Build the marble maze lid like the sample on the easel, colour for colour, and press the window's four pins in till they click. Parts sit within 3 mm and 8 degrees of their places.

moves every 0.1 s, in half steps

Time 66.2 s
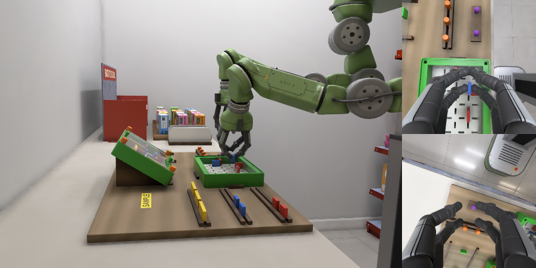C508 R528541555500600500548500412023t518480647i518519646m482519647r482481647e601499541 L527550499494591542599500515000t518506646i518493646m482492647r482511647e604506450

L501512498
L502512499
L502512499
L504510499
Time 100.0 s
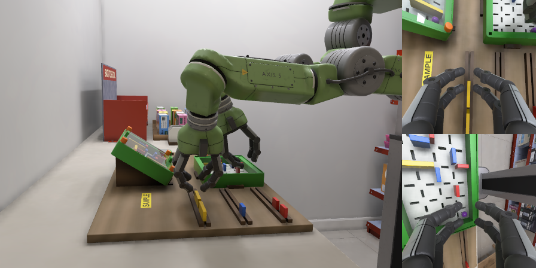C508 R534549470544589512589455511023t518481646i518519647m482519647r482480647e573487503 L501553427493591542599500516015t518516647i518485647m482484647r482515647e580492421

R498496542498504507500
R495498562498504509500
R496498585497506511500
R493498604496508516500
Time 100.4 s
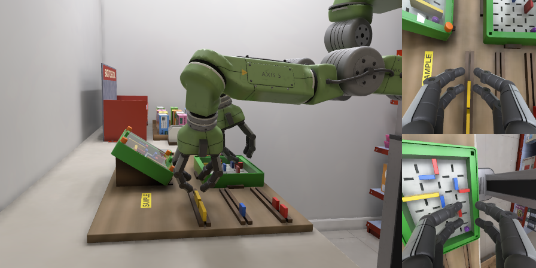C508 R532549485536593507593463508023t518481646i518519647m482519647r482481647e578490512 L501553427493591542599500516015t518516647i518485647m482484647r482515647e580492421

R493498619497510518500
R491500626497510520500
R490500628499510519500
R490500628499510519500
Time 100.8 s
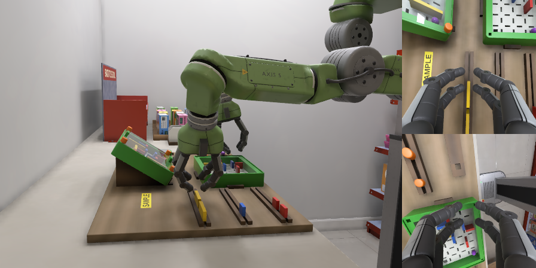C508 R530549509524597503597476502023t518481646i518519647m482519647r482481647e589495526 L501552427493591542599500516015t518516647i518485647m482484647r482515647e580491421

R490500628499510519500
R492500628499510519500
R492500619499510519500
R493500611501510518500
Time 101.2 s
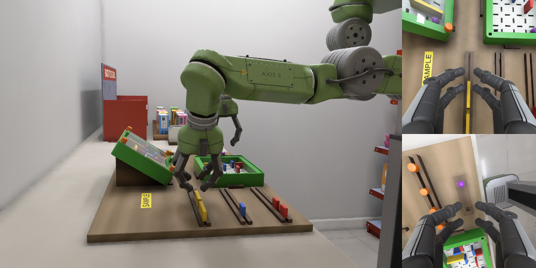C508 R526549539508600499599492494023t518481646i518519647m482519647r482481647e597501536 L501553427493591542599500516015t518516647i518485647m482484647r482515647e580491421

R494498593502508514500
R496500572501506512500
R496506549502504508500
R498512530502502506500
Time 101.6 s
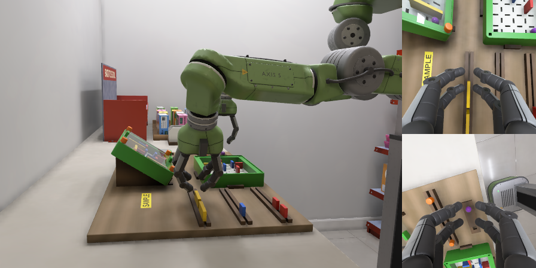C508 R525550553501600500599499489023t518481646i518519647m482519647r482481647e599504541 L501553427493591542599500516015t518516647i518485647m482484647r482515647e580491421

R500522515
R503530503
R502526499
R502516499
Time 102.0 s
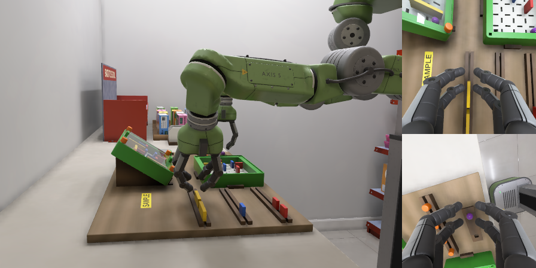C508 R525555554500600500599500489023t518481646i518519647m482519647r482481647e600507541 L501553427493591542599500516015t518516647i518485647m482484647r482515647e580491421

R502506499
hold
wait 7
R502500499
hold
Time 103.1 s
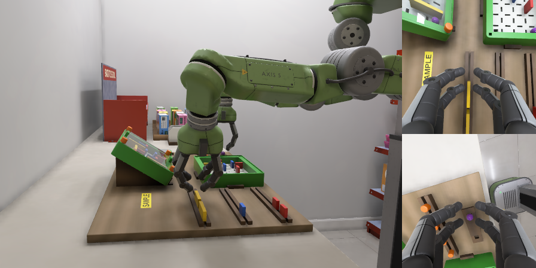C508 R525556554500600500599500489023t518481646i518519647m482519647r482481647e600508541 L501553427493591542599500516015t518516647i518485647m482484647r482515647e580491421

hold
hold
R503502497
R505508496
R504512499
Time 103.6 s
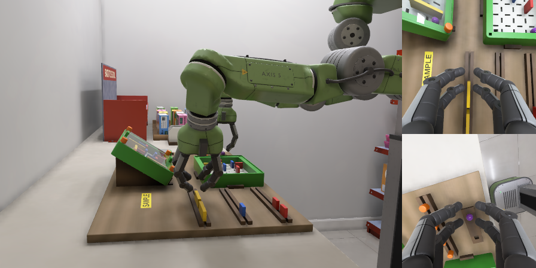C508 R525557553500600500599500489023t518481646i518519647m482519647r482481647e600508541 L501553427493591542599500516015t518516647i518485647m482484647r482515647e580491421

R502514499
R502510499
R502506499
hold
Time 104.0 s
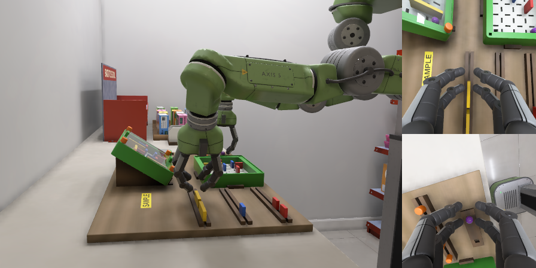C508 R525559553500600500599500489023t518481646i518519647m482519647r482481647e600510541 L501553427493591542599500516015t518516647i518485647m482484647r482515647e580491421

hold
Rt500502500i500497500m500497500r500503500
Rt500505500i500495500m500494500r500505500
Ri500495500r500505500
Rt500505500i500495500m500494500r500506500
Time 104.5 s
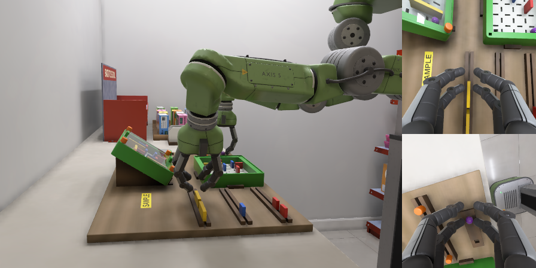C508 R525560553500600500599500489017t518484646i518516647m482516647r482484647e600510541 L501553427493591542599500516015t518516647i518485647m482484647r482515647e580491421

Rt500505500i500495500m500494500r500506500
Ri500495500m500499500r500506500
Rt500505500i500495500r500500499
Rt500505500i500495500r500500499
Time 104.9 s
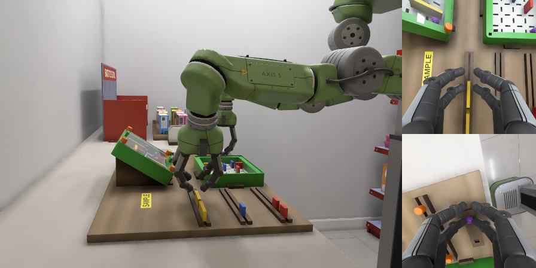C508 R525559553500600500599500489006t518489646i518511647m482514648r482487648e600510541 L501553427493591542599500516015t518516647i518485647m482484647r482515647e580491421

Ri500495500m500499499
Rt500504500i500495500
Rt500502499i500495498m500492498r500507498
Rt500505497i500491495m500487496r500512496
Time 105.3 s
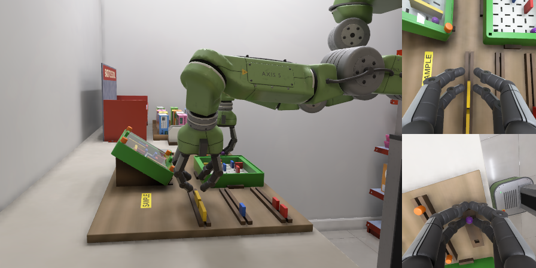C508 R525560553500600500599500489000t518493647i518507647m482514647r482486647e600510541 L501553427493591542599500516015t518516647i518485647m482484647r482515647e580491421

Rt500504497i500493495m500489496r500510496
R502500501t500502499i500497498m500494498r500506498
Rt500501499
hold
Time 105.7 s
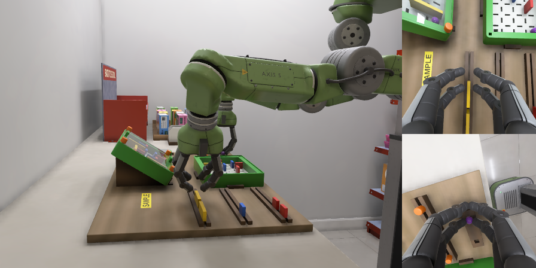C508 R525560553500600500599500489000t518493646i518506646m482513647r482487647e600510541 L501553427493591542599500516015t518516647i518485647m482484647r482515647e580491421

hold
R502486501
R502472499
R502456491
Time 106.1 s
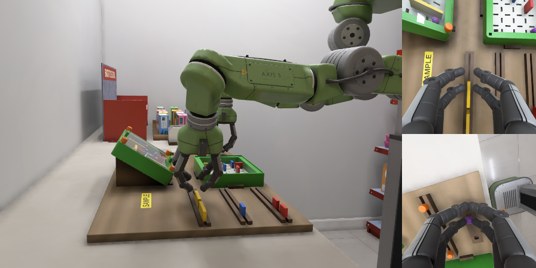C508 R525556553500600500599500489000t518493646i518506646m482513647r482487647e600509541 L501553427493591542599500516015t518516647i518485647m482484647r482515647e580491421

R500448479501498502500
R498460459502496506500
R497480440503496510500
R495492418501494512500
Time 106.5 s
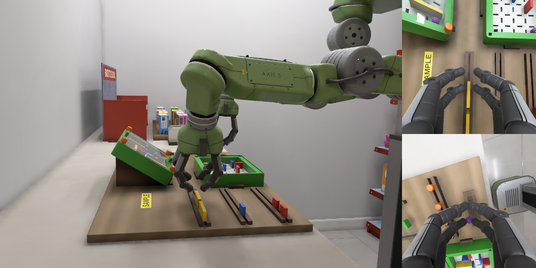C508 R524549545495600502600505492000t518493646i518506646m482513647r482487647e602506538 L501553427493591542599500516015t518516647i518485647m482484647r482515647e580491421

R491498400502492514500
R489500386503490518500
R489500378502488520500
R490498374500488521500
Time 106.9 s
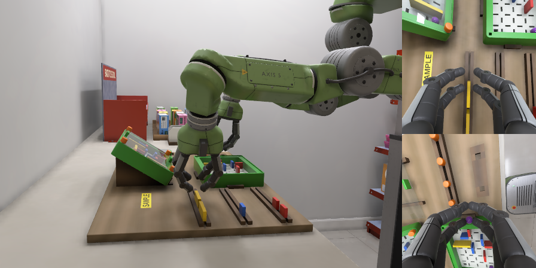C508 R521549521483598503598517499000t518493646i518506646m482513647r482487647e604511532 L501553427493591542599500516015t518516647i518485647m482484647r482515647e580491421

R488498374500488521500
R488500374500488521500
R488500374499488519500
R489498378499488519500
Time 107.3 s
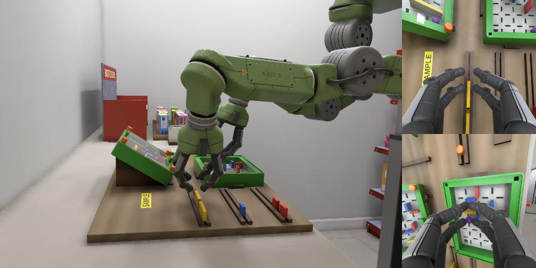C508 R518549493468595502595531508000t518493646i518506646m482513647r482487647e603515524 L501553427493591542599500516015t518516647i518485647m482484647r482515647e580491421

R489498386497488520500
R490500403497490518500
R492500423498492513500
R494500445498494509500
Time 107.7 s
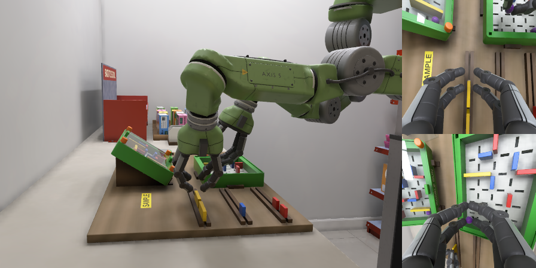C508 R515549470457590499589543515000t518493646i518506646m482513647r482487647e601516516 L501553427493591542599500516015t518516647i518485647m482484647r482515647e580492421

R496504466498496507500
R499512484
R501518496
R502516499
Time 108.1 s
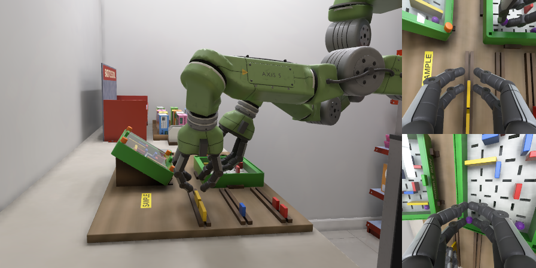C508 R515552466455589498588545516000t518493646i518506646m482513647r482487647e601517514 L501553427493591542599500516015t518516647i518485647m482484647r482515647e580492421

R502512501
R501506502
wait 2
R503498503
hold
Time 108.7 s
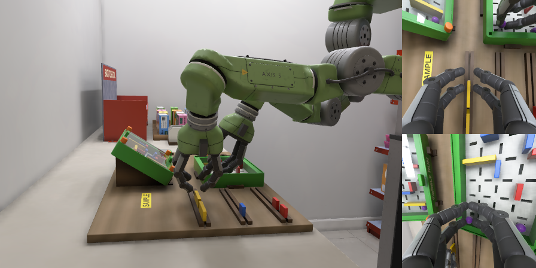C508 R515553466455589498588545516000t518493646i518506646m482513647r482487647e601518515 L501553427493591542599500516015t518516647i518485647m482484647r482515647e580492421

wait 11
R501498504
hold
hold
hold
R502502499
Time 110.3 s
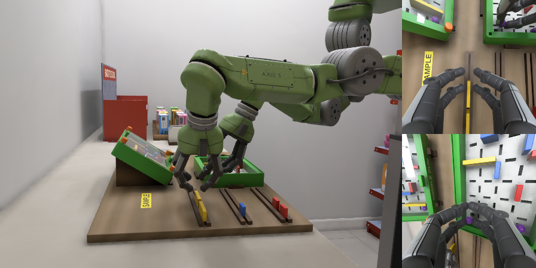C508 R515553466455589498588545516000t518493646i518506646m482513647r482487647e601518515 L501553427493591542599500516015t518516647i518485647m482484647r482515647e580491421

R500506500
R501508502
R501510502
R502510501
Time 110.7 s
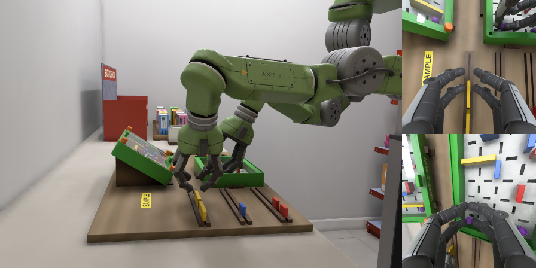C508 R514555466455589498588545516000t518493646i518506646m482513647r482487647e601519515 L501553427493591542599500516015t518516647i518485647m482484647r482515647e580492421

R502508501
R502506501
hold
Rt500499500i500500499m500496498r500504498
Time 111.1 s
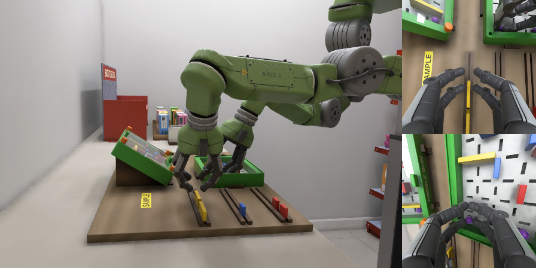C508 R514557466455589498588545516000t518493646i518506646m482513647r482487647e601519515 L501553427493591542599500516015t518516647i518485647m482484647r482515647e580492421

Rt500495501i500505500m500500499r500500499
Rt500492501i500509501m500502500r500497500
Ri500509501m500502500
Rr500498500
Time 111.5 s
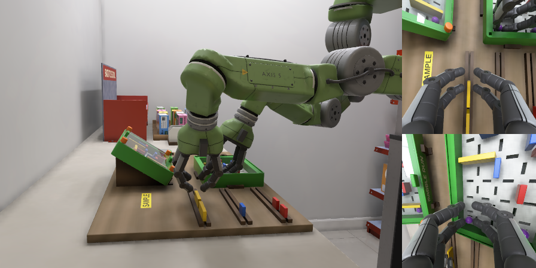C508 R514557466455589498588545516013t518485647i518514646m482515647r482485647e601519515 L501553427493591542599500516015t518516647i518485647m482484647r482515647e580491421

Rm500502499
Rm500501500
R501496502
R501486502
R502472501t500497500i500502500m500502500r500497500
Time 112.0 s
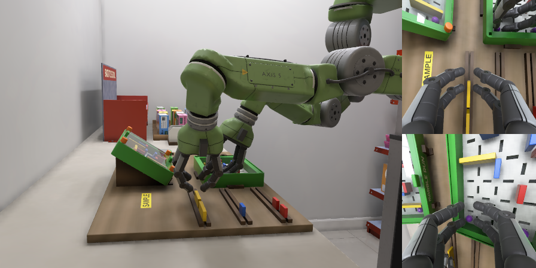C508 R514556466455589498588545516015t518485647i518516647m482516647r482484646e601519515 L501553427493591542599500516015t518516647i518485647m482484647r482515647e580492421

R502450501
R503434503t500498500e489468493
R503444510500506500500
R502464520501512498500
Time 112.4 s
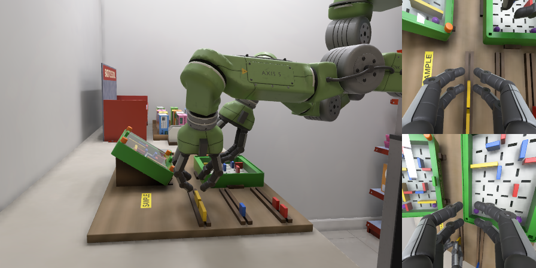C508 R515544467454589498588545514020t518482647i518518647m482518647r482482646e600514514 L501552427493591542599500516015t518516647i518485647m482484647r482515647e580490421

R501486539500522494500
R500492556499532490500
R500498579498546486500
R499498596495556485500
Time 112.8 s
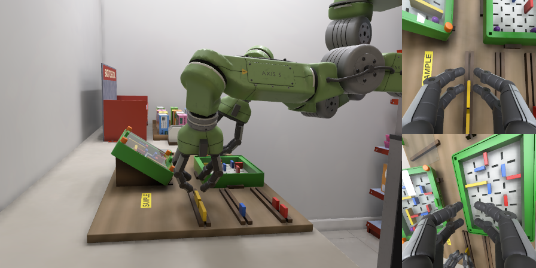C508 R515542479462592508592539492020t518482647i518518647m482518647r482482646e598512516 L501553427493591542599500516015t518516647i518485647m482484647r482515647e580491421

R499500609494564481500
R497498618492568479500
R498498620489570483500
R498498621487572485500
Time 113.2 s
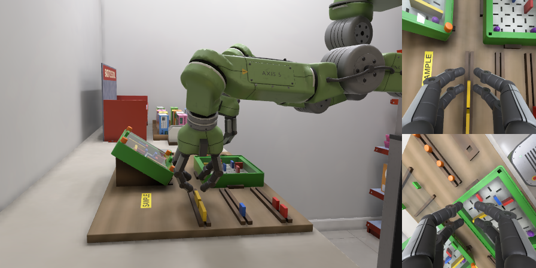C508 R514542503481597515581524446020t518482647i518518647m482518647r482482646e593508522 L501553427493591542599500516015t518516647i518485647m482484647r482515647e580491421

R496498620485572486500
R495498618484570488500
R497498609483564491500
R497500597484558494500
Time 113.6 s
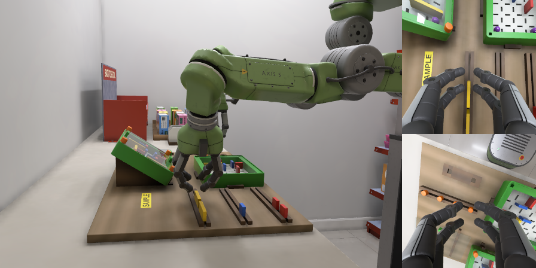C508 R513542525495599510549511413020t518482647i518518647m482518647r482482646e588506532 L501553427493591542599500516015t518516647i518485647m482484647r482515647e580491421

R497500576489546497500
R499498559491534498500
R501498537494522500500
R502498520498514499500
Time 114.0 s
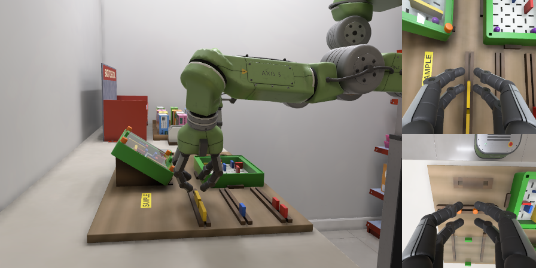C508 R513543541499600500518500402020t518482647i518518647m482518647r482482646e586506538 L501553427493591542599500516015t518516647i518485647m482484647r482515647e580491421

R502498508
hold
hold
hold
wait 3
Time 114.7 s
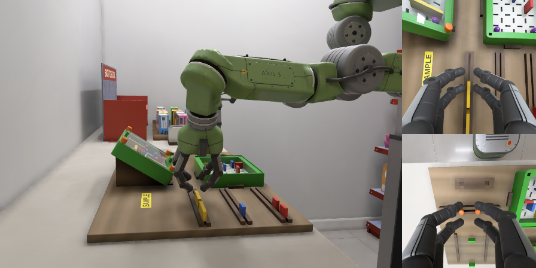C508 R513543542500600500515500401020t518482647i518518647m482518647r482482646e586506538 L501553427493591542599500516015t518516647i518485647m482484647r482515647e580491421

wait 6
R502498499
hold
hold
R504498499 L502502501
L502506501e496508499
L502510499
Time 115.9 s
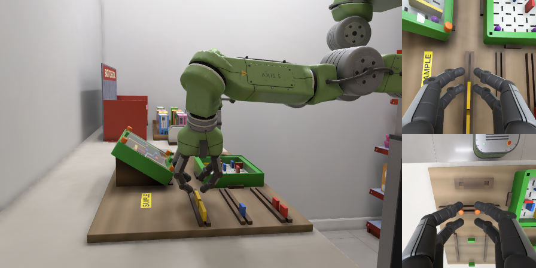C508 R513542542500600500515500401020t518482647i518518647m482518647r482482646e586506538 L501554427493591542599500516015t518516647i518485647m482484647r482515647e580491421

L504512499
L502508499
L502506501t500497500i500503500m500503500r500496500
Lt500494500i500505500m500505500r500494500
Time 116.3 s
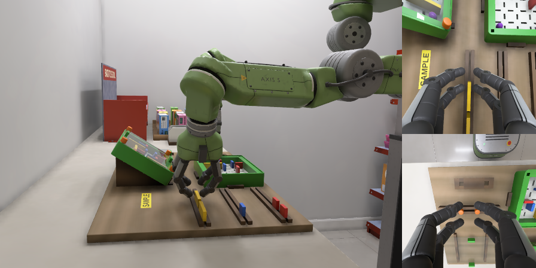C508 R513542542500600500515500401020t518482647i518518647m482518647r482482646e586506538 L501556427493591542599500516013t518514647i518486647m482485647r482514647e580493421

Li500505500m500505500
Lt500494500i500505500m500506500r500494500
Lt500495500i500505500m500506500r500494500
Lt500495500i500505500m500501500r500499500
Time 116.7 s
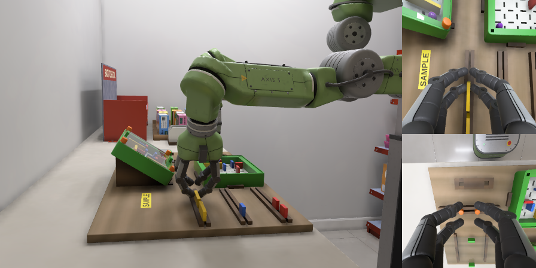C508 R513542542500600500515500401020t518482647i518518647m482518647r482482646e586506538 L501556427493591542599500516001t518508647i518491647m482489648r482510648e580493421

Re496498499 L504498499t500498500i500503500m500503499r500497499e498508499
L504488499t500497498i500505497m500508496r500492496e498502499
L502472501t500494496i500510495m500513494r500486494e498490501
L505456509t500492495i500512493m500516493r500483492e499484504
